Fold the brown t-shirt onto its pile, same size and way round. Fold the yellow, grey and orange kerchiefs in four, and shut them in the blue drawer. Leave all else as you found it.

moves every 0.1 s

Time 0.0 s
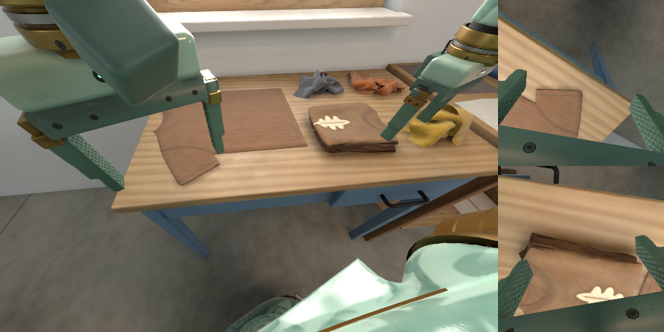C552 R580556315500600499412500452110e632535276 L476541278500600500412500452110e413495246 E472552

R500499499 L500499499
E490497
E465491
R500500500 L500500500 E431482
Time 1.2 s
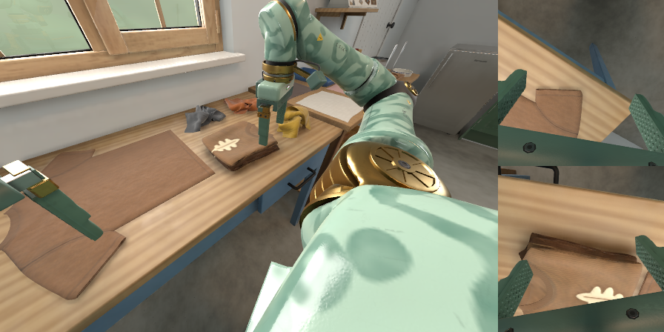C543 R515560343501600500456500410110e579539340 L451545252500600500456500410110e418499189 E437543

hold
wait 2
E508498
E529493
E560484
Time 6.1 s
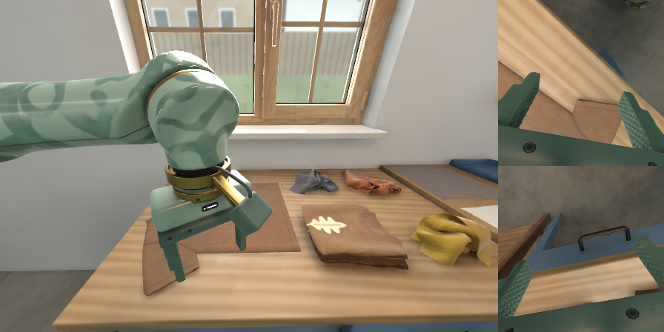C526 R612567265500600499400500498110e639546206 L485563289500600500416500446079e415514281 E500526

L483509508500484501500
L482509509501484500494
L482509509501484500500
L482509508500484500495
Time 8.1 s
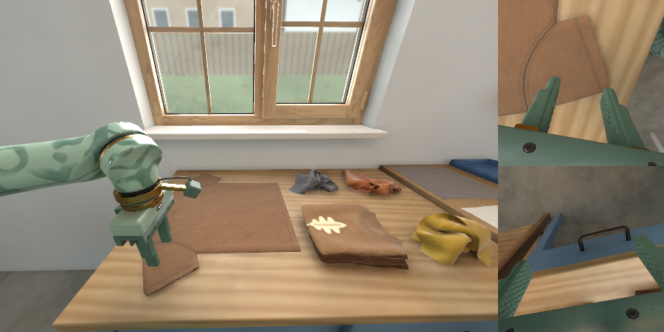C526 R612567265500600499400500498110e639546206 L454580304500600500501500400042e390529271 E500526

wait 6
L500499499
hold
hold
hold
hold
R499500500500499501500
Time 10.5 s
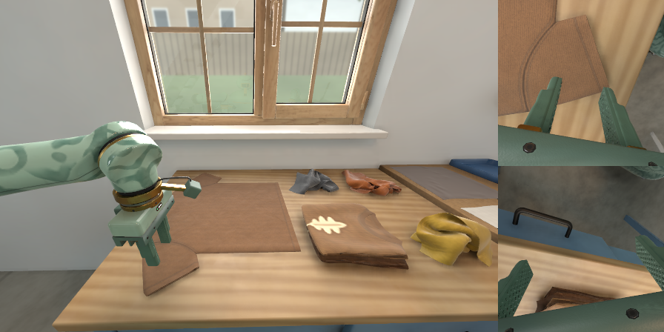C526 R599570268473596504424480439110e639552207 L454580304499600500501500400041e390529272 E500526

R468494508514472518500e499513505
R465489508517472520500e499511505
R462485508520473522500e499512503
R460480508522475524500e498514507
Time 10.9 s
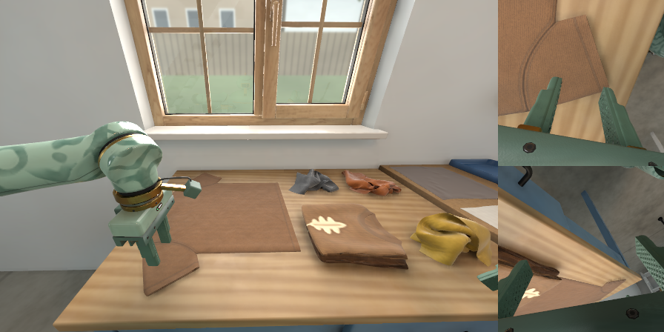C526 R583567272442581506466483408110e639557209 L454580304499600500501500400041e390529272 E500526

R459473507523476527500e498515509
R460466507525478529500e498514510
R462459507527481530500e498514511
R465453507527484532500e498514513
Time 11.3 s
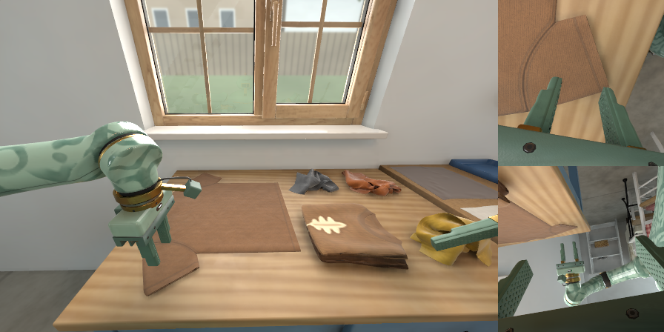C526 R568556275417555506497506400110e639563214 L454580304499600500501500400041e390529272 E500526

R470447508527488534500e498513513
R476443509525493535500e497513515
R482440512523497535500e497512518
R489440515520502535500e496511519
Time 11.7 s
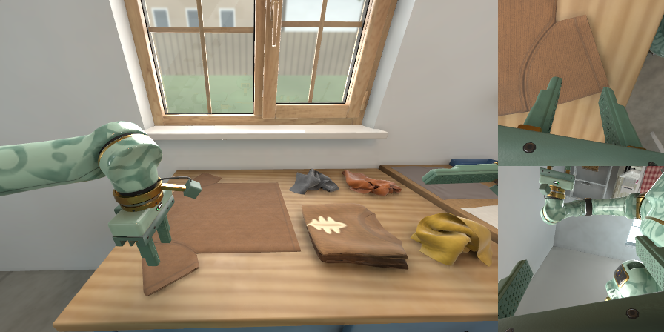C526 R556531279400502503498545411110e638566220 L454580304499600500501500400041e390529271 E500526

R495442521516506534500e496510520
R500447526512510532500e495508522
R502454532507513528500e496504522
R503462539502516524500e496500523
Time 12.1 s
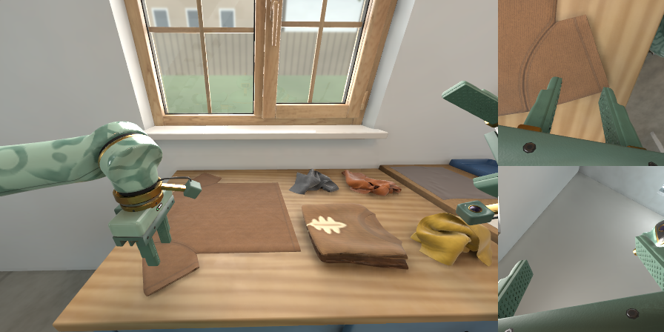C526 R554509290410458512465553423110e636568229 L454580304499600500501500400041e390529272 E500526

R502472544497517519500e495499524
R498484548492518513500e495497524
R493496551488519506500e495493524
R487509550484517500500e495491522
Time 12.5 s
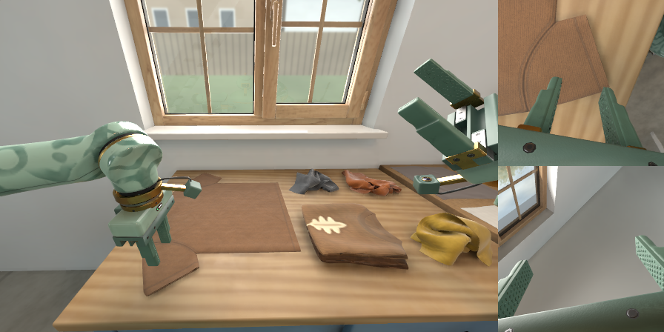C526 R554501310426444538437537432110e634566240 L454580304499600500501500400041e390529271 E500526

R483517547480512497500e494491523
R478522541474504498500e492492525
R473524534470497501500
R465526525467491502500e487493529
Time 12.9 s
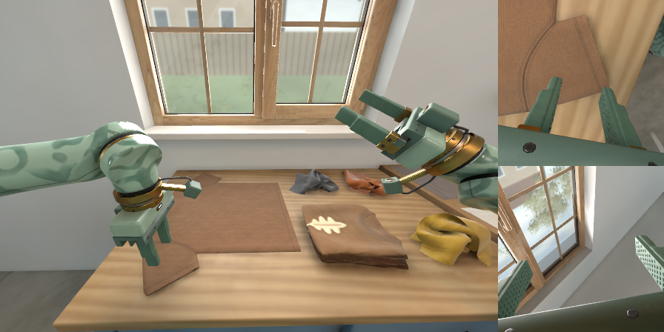C526 R546510328430462560432514428110e630563250 L454580304499600500501500400041e390529271 E500526

R459527516466488500500e485491530
R453531508466486495500
R453538501469487487500
R459545495474489478500
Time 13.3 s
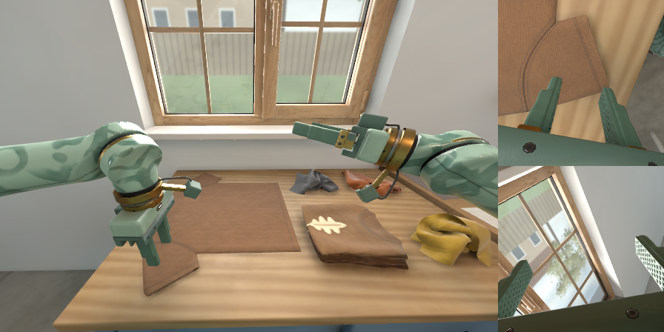C526 R528523333418495558444481419110e624558263 L454580304499600500501500400041e390529271 E500526

R471548492480490472500
R484546489486491469500e488475517
R494543487489490468500e489473514
R502538485491490468500e489473512
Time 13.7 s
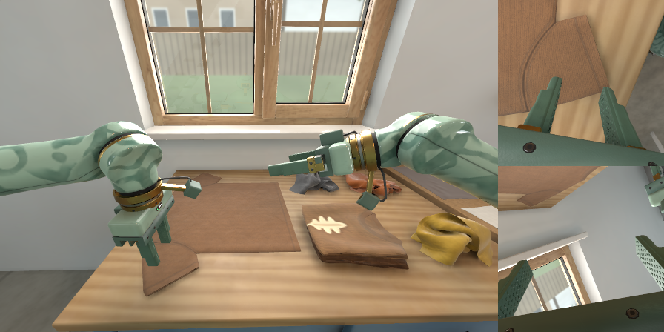C526 R520540330418536545447483417110e618548270 L454580304499600500501500400041e390529271 E500526

R508532483493488469500e489474510
R513527482494488470500e489474508
R516522482494488472500e489475507
R519516483495488473500e489475506
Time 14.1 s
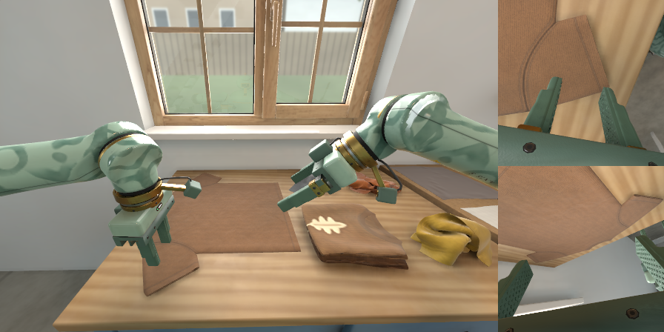C526 R524555322439575524459496409110e614538274 L454580304499600500501500400041e390529272 E500526

R522512485496487475500e490476504
R523507487496488477500e491477502
R524503488496489479500e491480502
R523500489497489481500e491480501
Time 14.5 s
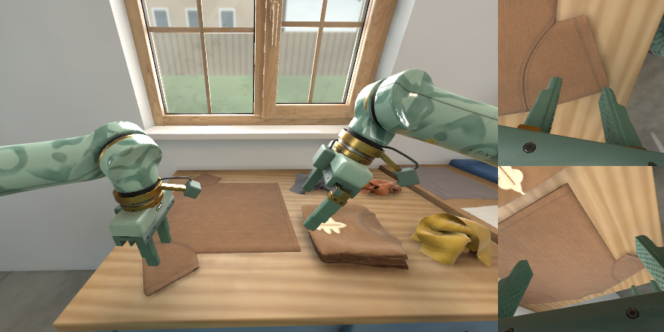C526 R533558316464593510475501403110e611529275 L454580304499600500501500400041e390529272 E500526

R522498492497489483500
R521495493498490484500
R518495494498492486500
R516495495498493488500
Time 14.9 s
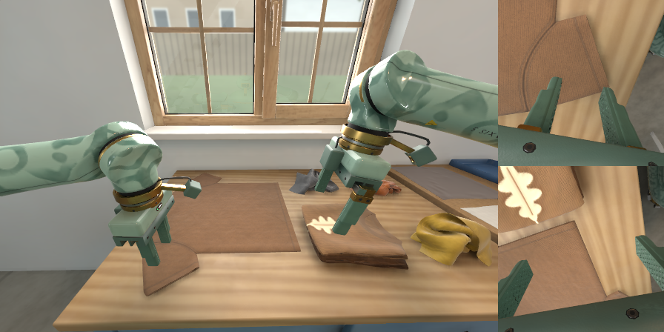C526 R541557314483598504488502401110e608522274 L454580304499600500501500400041e390529272 E500526

R514494496499493490500
R512494497499494492500
R510495497499496493500
R508496498499497495500
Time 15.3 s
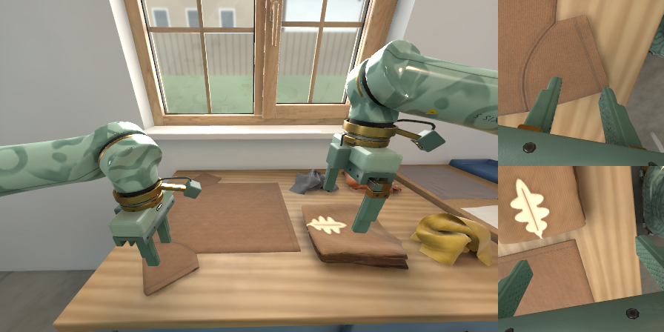C526 R547555312497600500498500400110e606518273 L454580304499600500501500400041e390529271 E500526

R505496499500498497500
R503498499500499498500
hold
hold
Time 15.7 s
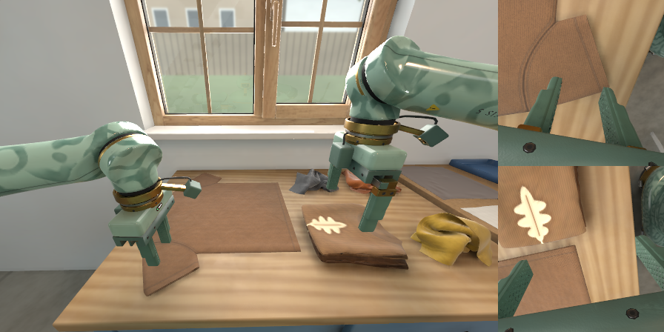C526 R549554312500600500500500400110e606517273 L454580304500600500501500400041e390529271 E500526

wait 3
R499499499
hold
R500499499
hold
hold
R497502500500500500495
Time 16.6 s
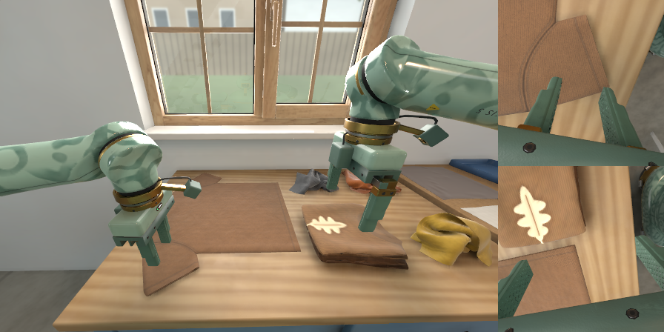C526 R549554312500600500500500400110e606517273 L454580304500600500501500400041e390529271 E500526

R494506502500500500486
R490512505
R487516508500500500486
R483520509
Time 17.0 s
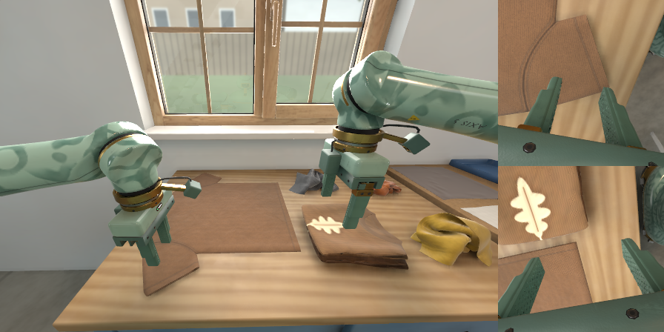C526 R545558313500600500500500400083e603519276 L454580304499600500501500400041e390529271 E500526

R481522510500499500487
R480523511
R480523511501500501487
R480523511
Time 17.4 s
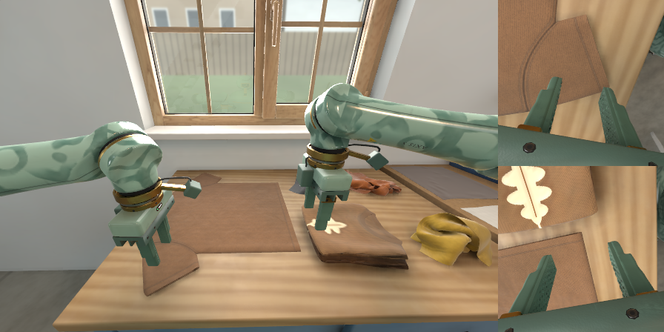C526 R538567318501600499501499400056e597525282 L454580304499600500501500400041e390529271 E500526

R481523511501500501491
R483521510500500500500
R485517508500500500495
R489513505
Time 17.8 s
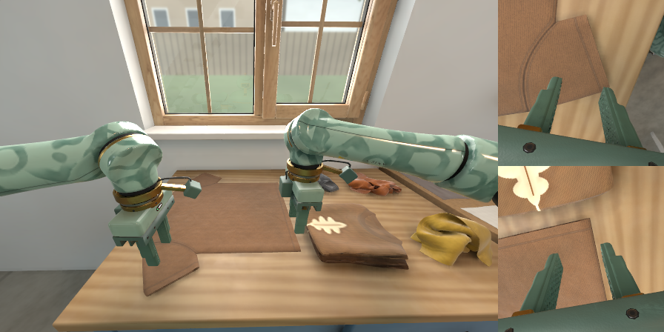C526 R529578323500600499501499400042e590530287 L454580304499600500501500400041e390529271 E500526

R492509503
R496504502
hold
hold
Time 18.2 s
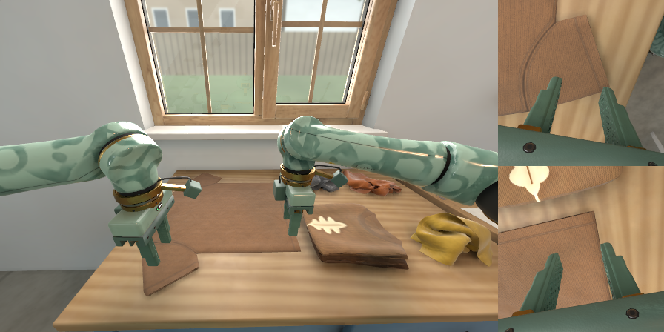C526 R527580324500600500501500400042e588532288 L454580304499600500501500400041e390529271 E500526

hold
R500502500 L500502499
R500506500 L499506500
R500510501 L499510500
R501513502 L499513500
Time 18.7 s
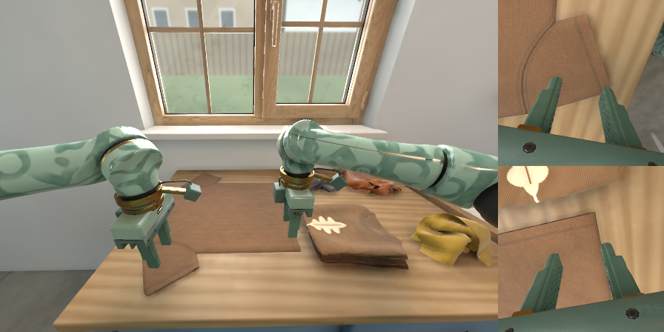C526 R527583325500600500501500400042e588534288 L453583304500600500501500400041e390530272 E500526

R501515502 L499516500
R501517502 L499518500501500499500
R501516502 L499518500
R501515502 L499515500
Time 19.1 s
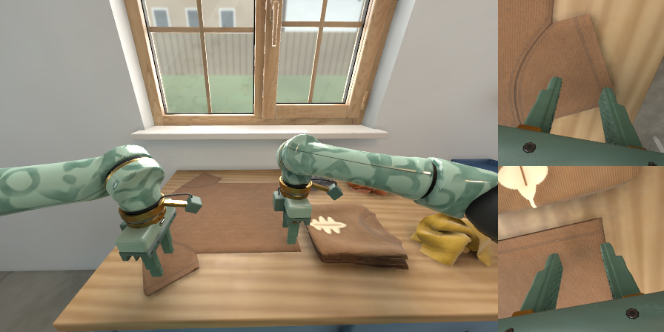C526 R528590326500600500501500400042e589538289 L453590304500600500500500400041e389535272 E500526

R501511501 L499511500
R501507500 L500507500
R500503500 L500503500
hold
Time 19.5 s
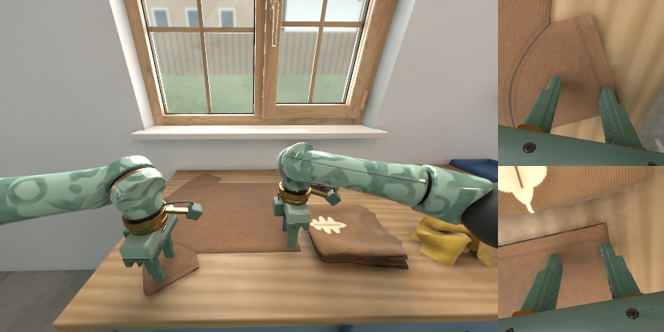C526 R528594326500600500501500400042e589541289 L453594304500600500500500400041e389537272 E500526

R500499499500500501500
R500499499
hold
L500500499
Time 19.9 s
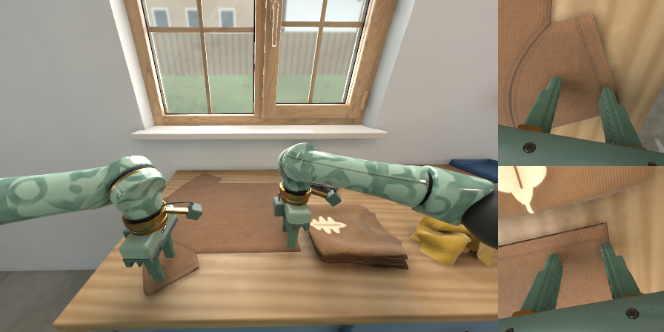C526 R528594326500600500501500400042e589541289 L453594305500600500500500400041e389537272 E500526

R500501500 L500501499
R500502500 L500502500
R500502499 L500502500
R500502499 L500502499
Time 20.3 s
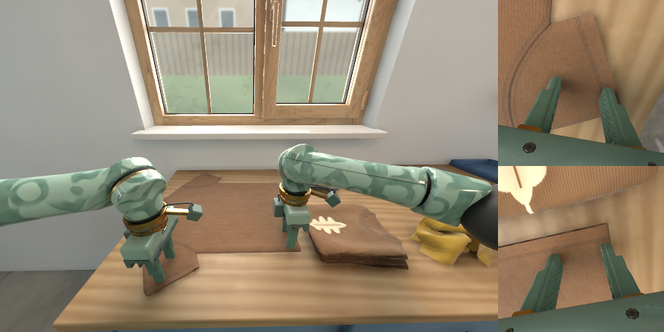C526 R528595326500600500501500400042e589542289 L453595305500600500501500400041e389537272 E500526

R500502499 L500502499
R500503500 L500503499
R500503500 L500503500
R500502499 L500502499
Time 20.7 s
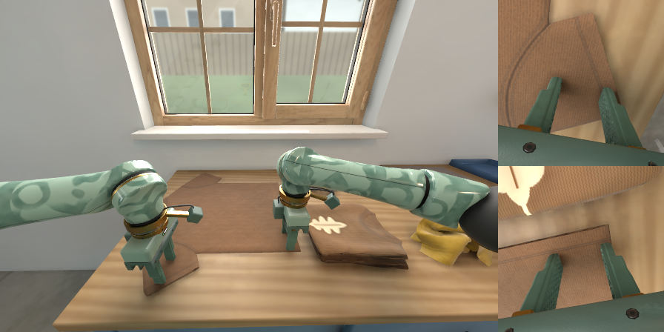C526 R528596327500600500501500400042e589543289 L453596305500600500501500400041e389538272 E500526

R500502499 L500502499
R500502499 L500502499
R500503499 L500503500
L500503500
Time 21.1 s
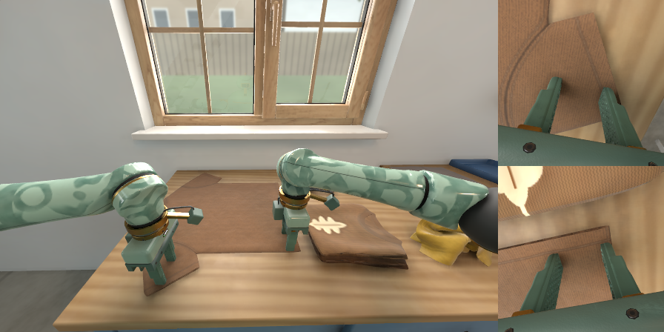C526 R528597327500600500501500400042e589543290 L453597305500600500501500400041e389538272 E500526

hold
hold
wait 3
R500502499500500500493 L500502500500500500495
hold
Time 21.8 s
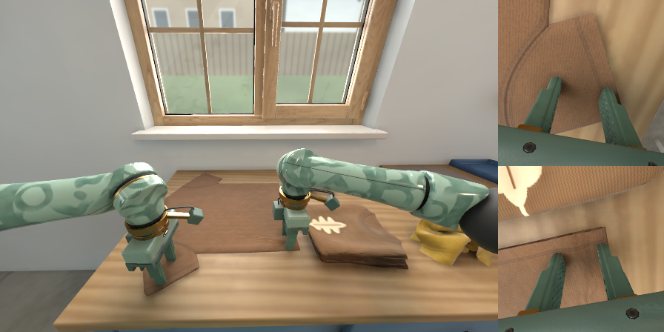C526 R528597327499600501501501400035e589543290 L453597305500600500501500400036e389538272 E500526

hold
hold
R500503500499500500495 L500502499500500500493
hold
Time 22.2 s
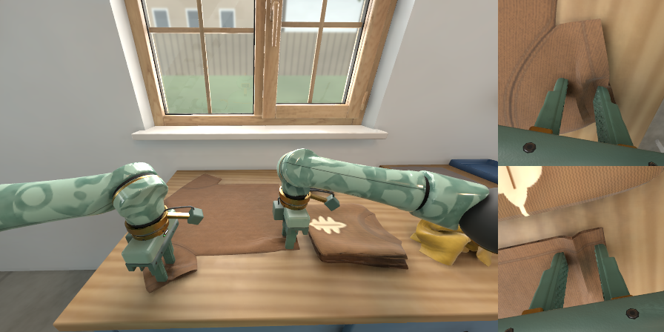C526 R528597327499600500500500400030e589543290 L453597305501600500501500400029e389538272 E500526

hold
R500502499
R500502499500500499494 L500503500500500500495
hold
L500502500
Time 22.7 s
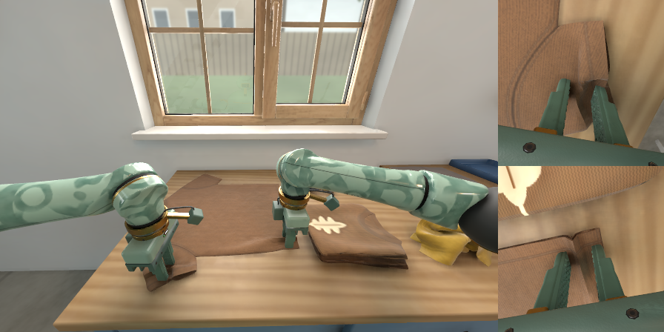C526 R528597327500600501500501400024e589543290 L453597305501600501500501400024e389538272 E500526

R500503500
R500503500499500500494 L500502500500500500494
hold
hold
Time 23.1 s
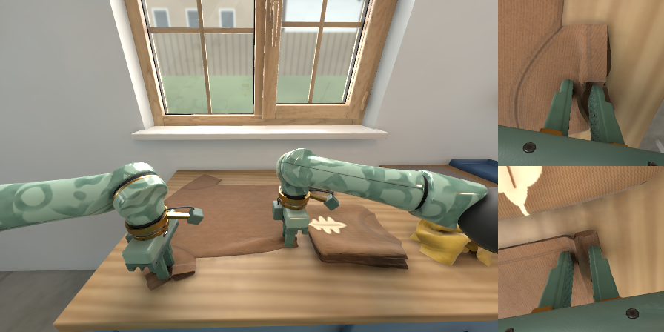C526 R528597327500600500500500400018e589543290 L453597305501600501501501400018e389538272 E500526

hold
R501502499500500500494 L500502500500500500494
hold
hold
R500503500
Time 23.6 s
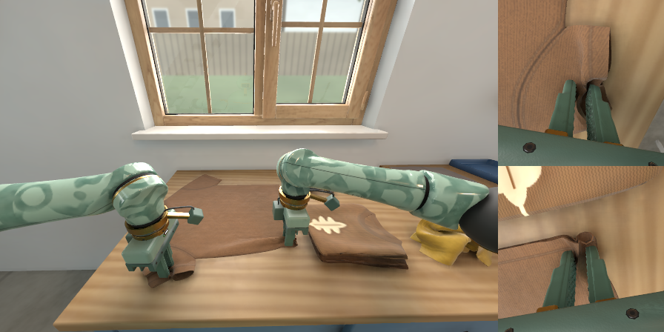C526 R528597327500600501500501400013e589543290 L453597305501600501501501400013e389538272 E500526

R500503500499499500494 L500503499500500500494
R500503500500499500494 L500503499500500500494
R500503499500500500500 L500502499499500500495
hold
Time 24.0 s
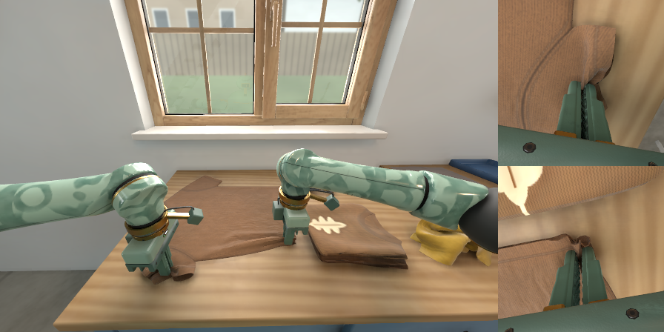C526 R528597327500600501501501400005e589543290 L453597305501600501501501400003e388539272 E500526

hold
hold
L500503500
hold
L499502500
hold
hold
hold
hold
L500503500
hold
hold
L500502500
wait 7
L500503500
hold
hold
L500502500
hold
hold
hold
hold
hold
L500503500
hold
hold
L500502500
hold
hold
hold
hold
hold
L500503500
hold
hold
L500502500
hold
hold
hold
hold
hold
L500503500
hold
hold
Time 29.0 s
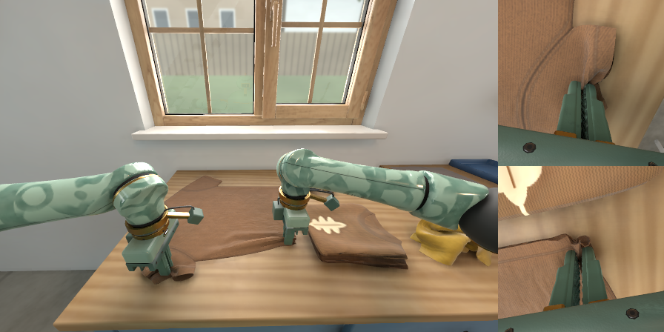C526 R528597327500600501501501400005e589543290 L453597305501600500501500400003e389539273 E500526

R501501499 L500500499500500501500
R501498497499500499500 L499498497
R501496495 L499496495
R500495493 L500494493
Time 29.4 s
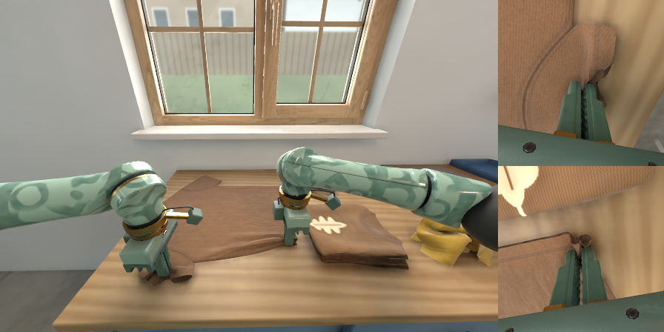C526 R528596325500600500501500400005e589542289 L453596304500600500501500400003e388538272 E500526

R501496492499500500495 L500494492
R501498491 L500496491
R501499489 L500498489
R501499488 L500499487
